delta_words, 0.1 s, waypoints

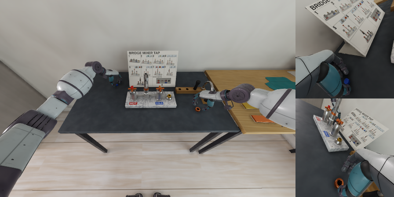R 375 576 419, -2 100 3, -63 -3 77, 46, tips 21 25 153, 34 91 155, 9 91 154. L -286 604 692, 2 100 2, -59 3 -81, 32, tips 21 -31 153, 34 -84 154, 9 -84 154. Base. Head 0 50. Camera 1412, 0 77 64, 100 0 0

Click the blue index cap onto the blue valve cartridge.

R right 0 tipaway 0 open 1t500500500i500500500m500500500 L down 8 tipaway 0 close 1t500500500i500500500m500500500 B500500500 E500503
